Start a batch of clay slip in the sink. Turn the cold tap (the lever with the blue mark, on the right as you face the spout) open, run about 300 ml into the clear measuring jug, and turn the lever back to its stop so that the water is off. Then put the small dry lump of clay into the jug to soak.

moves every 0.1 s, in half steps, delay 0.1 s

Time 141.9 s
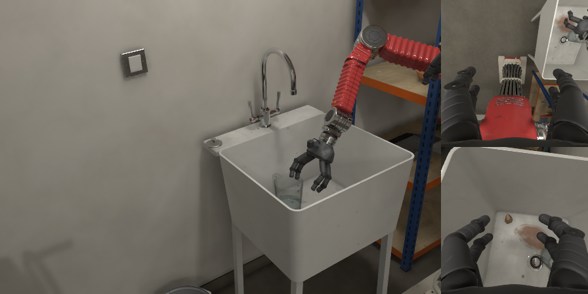C529 R555715561449578464441499581083t519450647i518550647m482550647r482450647e625621637 L643615515500600500450500587126t518574647i518426647m482426647r482574647e705594477

R498498470489504498500
hold
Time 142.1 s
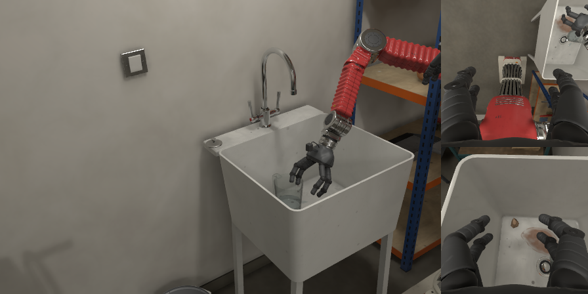C529 R555716557449577462443503582083t519450647i518550647m482550647r482450647e624623635 L643615515500600500450500587126t518574647i518426647m482426647r482574647e705594477

hold
hold
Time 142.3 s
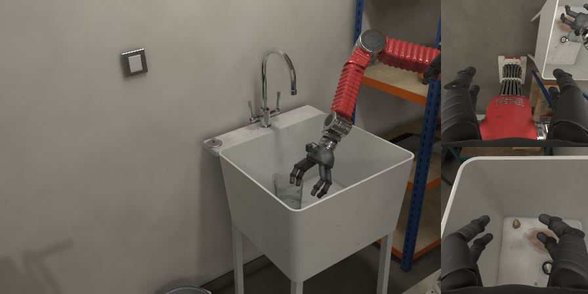C529 R555716557449577461443503582083t519450647i518550647m482550647r482450647e624623635 L643615515500600500450500587126t518574647i518426647m482426647r482574647e705594477

hold
R502504501e498514506 L502504501e499508497
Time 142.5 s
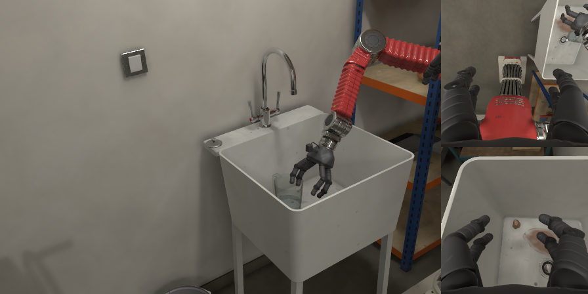C529 R555716557449577461443503582083t519450647i518550647m482550647r482450647e624623635 L643615515500600500450500587126t518574647i518426647m482426647r482574647e705594477

R502516501e496530509 L500516500e496520495
R502532501e494546513 L498530499e494534491
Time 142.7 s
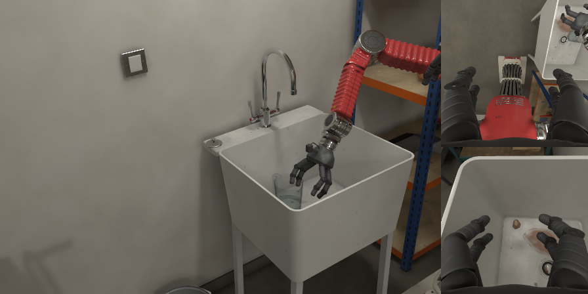C529 R555717557449577461443503582083t519450647i518550647m482550647r482450647e624626636 L643617515500600500450500587126t518574647i518426647m482426647r482574647e704596477

R500542500e492554512 L498540499e493540488
R502552501e492560509 L501550498e494546484
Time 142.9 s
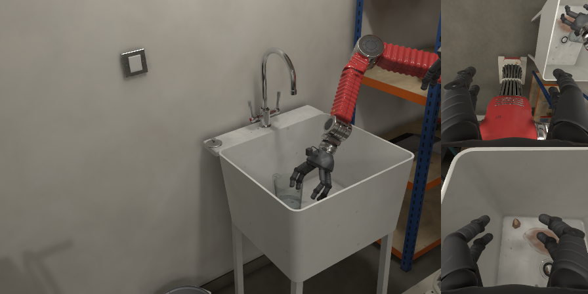C529 R555724557449577462443503582083t519450647i518550647m482550647r482450647e623631637 L642623515500600500450500587126t518574647i518426647m482426647r482574647e704600476

R502548501500500500500e492558509 L502548501e493546486
R502544501e493554507 L502544501e492546490
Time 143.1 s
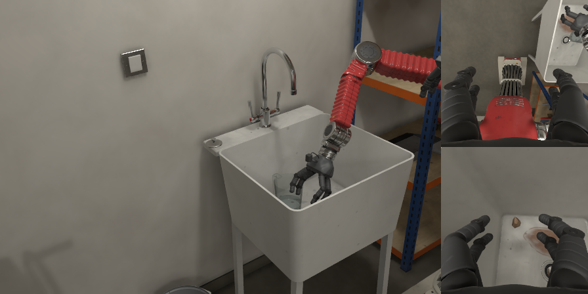C529 R555729557449577462443503582083t519450647i518550647m482550647r482450647e622637638 L642629515500600500450500587126t518574647i518426647m482426647r482574647e703605474

R499540502e493552507 L502540501e492544490
R502542501e493552507 L502542501501500498500e492546490
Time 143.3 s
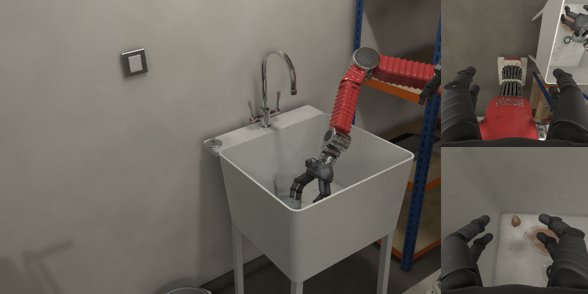C529 R555733558449577462443503582083t519450647i518550647m482550647r482450647e621643639 L642632515500600500450500587126t518574647i518426647m482426647r482574647e702610473

R503538499e493550507 L502538501e491544492
R502540501e493550507 L502540501e491544492
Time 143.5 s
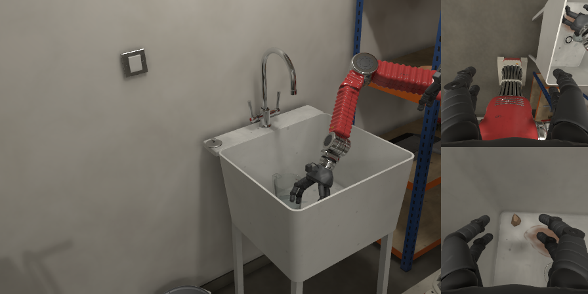C529 R555737557449577462443503582083t519450647i518550647m482550647r482450647e621648640 L642637515501600501450500587126t518574647i518426647m482426647r482574647e701614472

R499540502500500500500e493550507 L502540501e492546490
R500544500e491554506 L502544501e492548487
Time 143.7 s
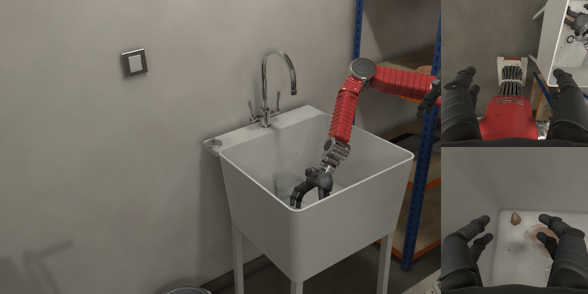C529 R555743557450577462443503582083t519450647i518550647m482550647r482450647e620653641 L642642515501600501450500587126t518574647i518426647m482426647r482574647e700619471

R500542500e493552507 L502542501e492546487
R502540501e493550507 L502542501e492544487
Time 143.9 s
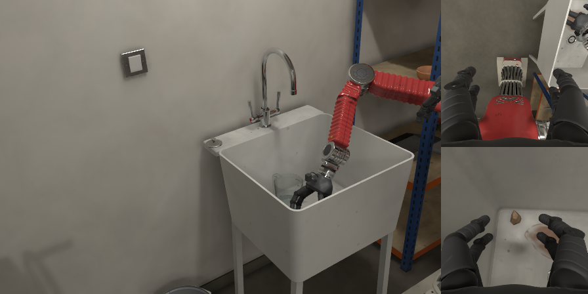C529 R555747557450577462443503582083t519450647i518550647m482550647r482450647e619658641 L642646515501600501450500587126t518574647i518426647m482426647r482574647e700624470

R502532501e495544508 L502534501e492540490
R503534499e493544507 L503534502e492540490
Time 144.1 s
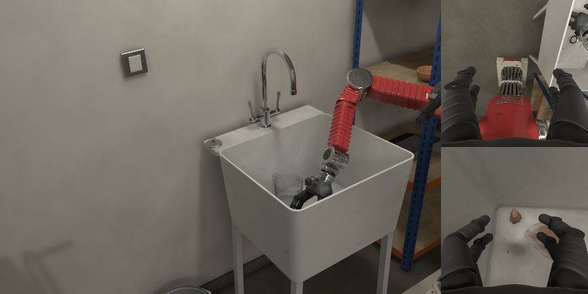C529 R555751557450577462443503582083t519450647i518550647m482550647r482450647e618663642 L642650515501600501450500586126t518574647i518426647m482426647r482574647e699628469

R502532501e493544507 L503532502e492538490
R502532501e494542506 L503532502e492538490
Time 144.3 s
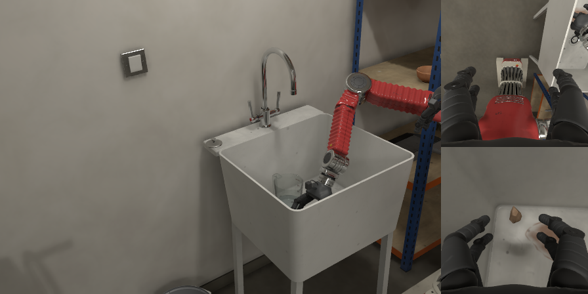C529 R555756558449577462443503582083t519450647i518550647m482550647r482450647e618667643 L642655515501600501450500587126t518574647i518426647m482426647r482574647e698632468

R500528500e494540506 L503530502499500502500e494536491
R502524501e496538509 L505526503e494534494
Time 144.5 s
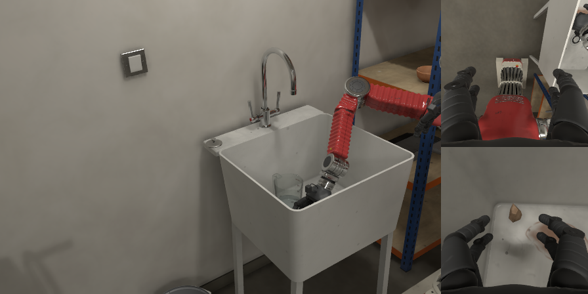C529 R555758557449577462443503582083t519450647i518550647m482550647r482450647e617672644 L642657515501600500450500587126t518574647i518426647m482426647r482574647e697635467

R502514501499500502500e498534511 L506516502e494528498
hold
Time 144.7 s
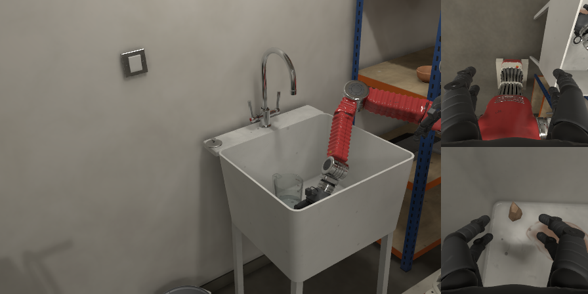C529 R555760558449577462443503582083t519450647i518550647m482550647r482450647e617675645 L643660515500600500450500587126t518574647i518426647m482426647r482574647e697638467

L505496503
R502494501
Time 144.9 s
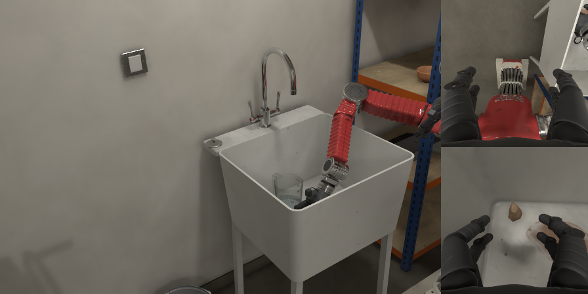C529 R555760557449577461443503582083t519450647i518550647m482550647r482450647e617675645 L643659515500600500450500587126t518574647i518426647m482426647r482574647e697639467

hold
L498502499
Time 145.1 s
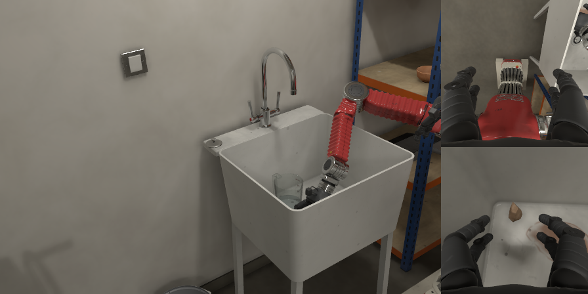C529 R555760557449577461443503582083t519450647i518550647m482550647r482450647e617675645 L643659515500600500450500587126t518574647i518426647m482426647r482574647e697639467

R500500500t500503500m500499500r500501500
R491514492t500506500i500496500m500496500r500505500
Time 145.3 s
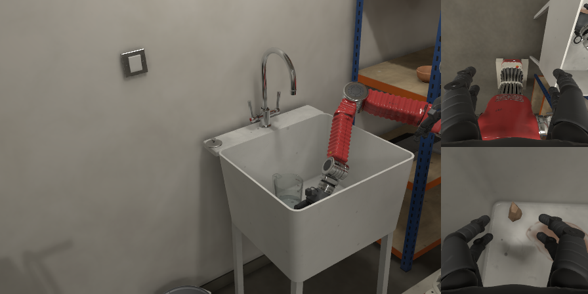C529 R555760557449577461443503582082t519452647i518550647m482549647r482451647e617676645 L643660515500600500450500587126t518574647i518426647m482426647r482574647e697639467

R479532484t500509500i500493500m500493500r500508500
R472546477t500510500i500490500m500490500r500510500
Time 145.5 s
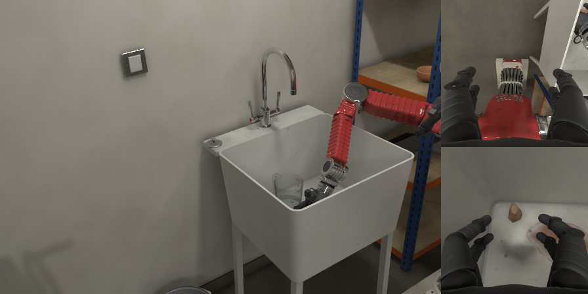C529 R553763556449577461443503582074t519456647i518546647m482546647r482455647e615677642 L643660515500600500450500587126t518574647i518426647m482426647r482574647e697639467

R470548476i500489500m500489500r500511500
R469550475t500506500i500489500m500488500r500512500
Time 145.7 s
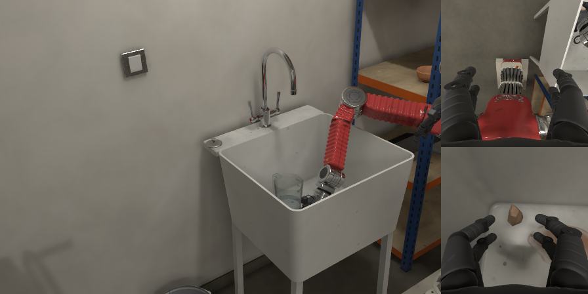C529 R550769553449577462443503582062t519462647i518540647m482540647r482461647e613679637 L643660515500600500450500587126t518574647i518426647m482426647r482574647e697639467

R467550474t500507500i500488500m500488500r500512500
R471546479501498503500t500509500i500488500m500488500r500512500
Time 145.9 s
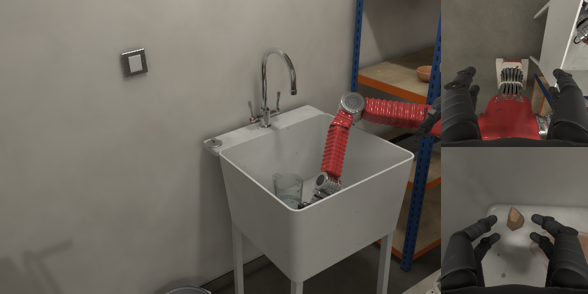C529 R545776550449577461442503582048t519467647i518532647m482531647r482470647e611682632 L643660515500600500450500587126t518574647i518426647m482426647r482574647e697639467

R476538482t500511500i500488500m500489500r500512500
R486522489t500511500i500488500m500489500r500512500
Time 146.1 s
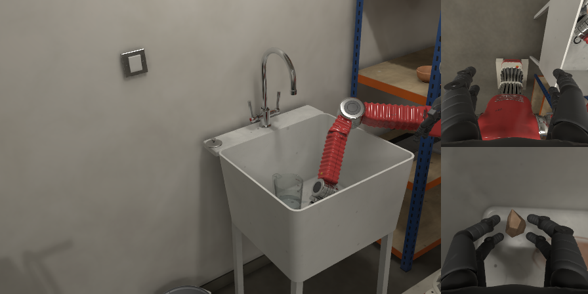C529 R543779548449577461442502581038t519472647i518526647m482526647r482475647e610685628 L643660515500600500450500587126t518574647i518426647m482426647r482574647e697639467

Rt500511500r500503500
Rt500506499i500500499m500500499r500498499
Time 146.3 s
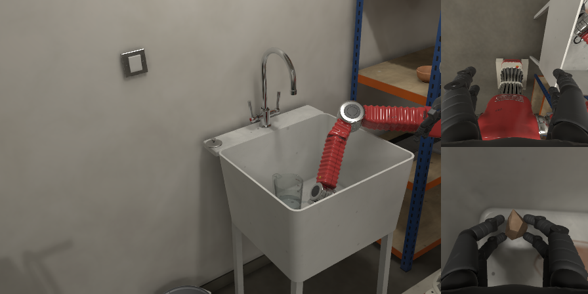C529 R542780548449577461442502581027t519479647i518522648m482522648r482477648e609686626 L643660515500600500450500587126t518574647i518426647m482426647r482574647e697639467

Rt500506500r500498499
Rt500503498i500491497m500492497r500510497
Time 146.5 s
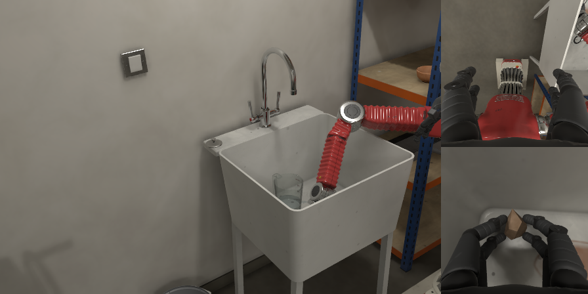C529 R543780548449576461442502581025t519483647i518523647m482523646r482476647e609686626 L643660515500600500450500587126t518574647i518426647m482426647r482574647e697639467

Rt500507497i500483495m500484496r500517496
Rt500507497i500482495m500483496r500517496
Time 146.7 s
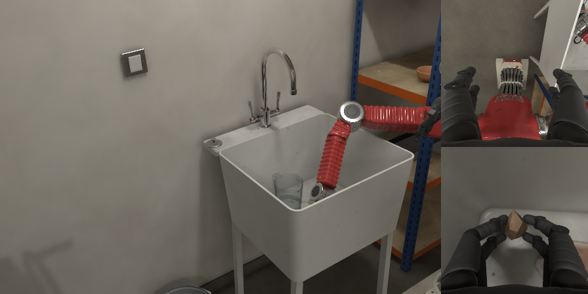C529 R543780548448576461442502581022t519483646i518521646m482521646r482478646e609686626 L643660515500600500450500587126t518574647i518426647m482426647r482574647e697639467

hold
Rt500509496i500483494m500483494r500518494
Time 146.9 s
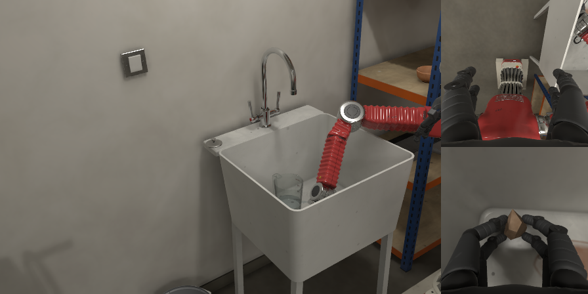C529 R543780548448577461442502581022t519483646i518520647m482520647r482478647e609686627 L643660515500600500450500587126t518574647i518426647m482426647r482574647e697639467

Rt500510496i500482494m500481493r500520493
Rt500511496i500480493m500480492r500522492
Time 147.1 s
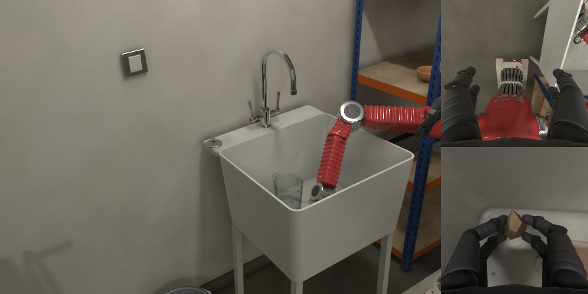C529 R543780548449577461442502581021t519483646i518520647m482520647r482478647e609686627 L643660515500600500450500587126t518574647i518426647m482426647r482574647e697639467

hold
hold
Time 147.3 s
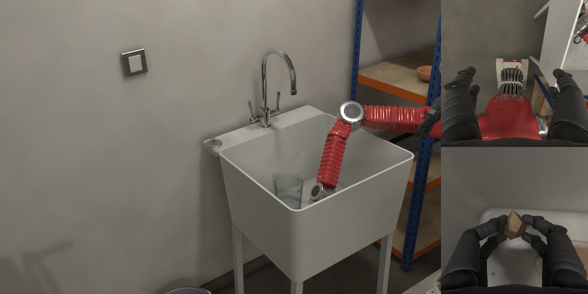C529 R543780548448577462442502581021t519483646i518520647m482520647r482478647e609686626 L643660515500600500450500587126t518574647i518426647m482426647r482574647e697639467

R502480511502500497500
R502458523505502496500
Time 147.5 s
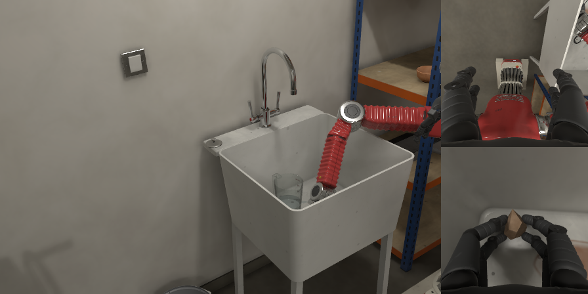C529 R543778549450578463442502581021t519483646i518520647m482520647r482478647e609685627 L643660515500600500450500587126t518574647i518426647m482426647r482574647e697639467

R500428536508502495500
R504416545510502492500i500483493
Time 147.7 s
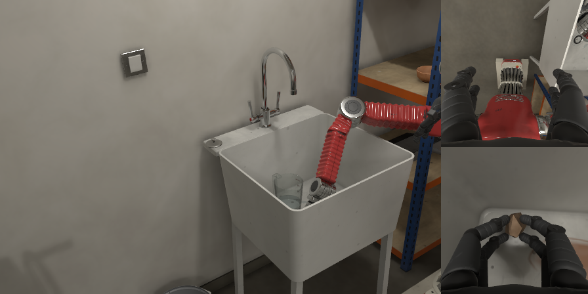C529 R543773552450579465443501582012t519487645i518515646m482508642r482489644e611679629 L643660515500600500450500587126t518574647i518426647m482426647r482574647e697639467

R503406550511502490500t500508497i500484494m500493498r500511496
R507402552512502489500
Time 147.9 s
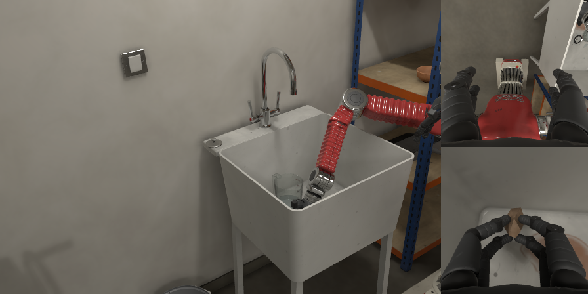C529 R543761559453583469443499582012t519487645i518515646m482507642r482489644e613672632 L643660515500600500450500587126t518574647i518426647m482426647r482574647e697639467

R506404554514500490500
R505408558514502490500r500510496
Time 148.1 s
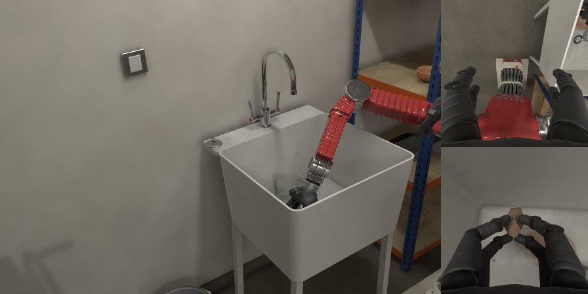C529 R544754563455585472443498582012t519487645i518515646m482507643r482489644e616667637 L643660515500600500450500587126t518574647i518426647m482426647r482574647e697639467

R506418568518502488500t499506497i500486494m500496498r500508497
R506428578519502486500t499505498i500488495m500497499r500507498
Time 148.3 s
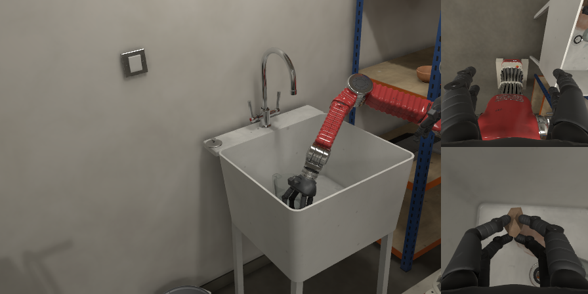C529 R544746570459588477444495583012t519487645i518515646m482507643r482489644e619664641 L643660515500600500450500587126t518574647i518426647m482426647r482574647e697639467

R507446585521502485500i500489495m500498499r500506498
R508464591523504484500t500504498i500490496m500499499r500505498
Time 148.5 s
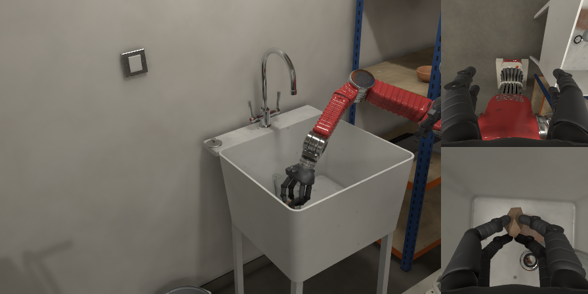C529 R545740581464592485444491582012t519487645i518515646m482507643r482489644e621662645 L643660515500600500450500587126t518574647i518426647m482426647r482574647e697639467

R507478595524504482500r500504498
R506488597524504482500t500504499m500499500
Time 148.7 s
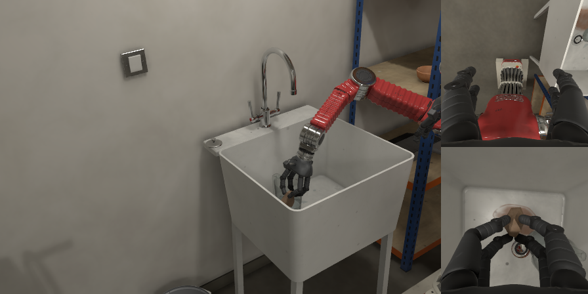C529 R546739588469595491444489582012t519486645i518515646m482507643r482489644e623661647 L643660515500600500450500587126t518574647i518426647m482426647r482574647e697639467

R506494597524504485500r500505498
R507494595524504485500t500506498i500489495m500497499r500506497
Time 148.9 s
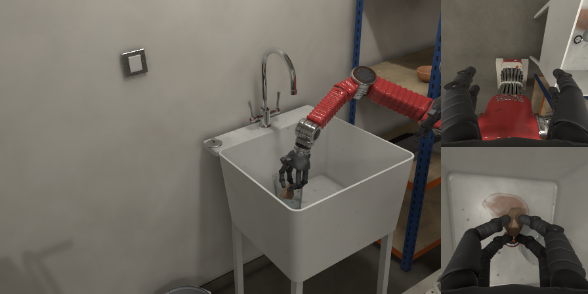C529 R547738601475597502445485582012t519486646i518515646m482507643r482489644e624661649 L643660515500600500450500587126t518574647i518426647m482426647r482574647e697639467

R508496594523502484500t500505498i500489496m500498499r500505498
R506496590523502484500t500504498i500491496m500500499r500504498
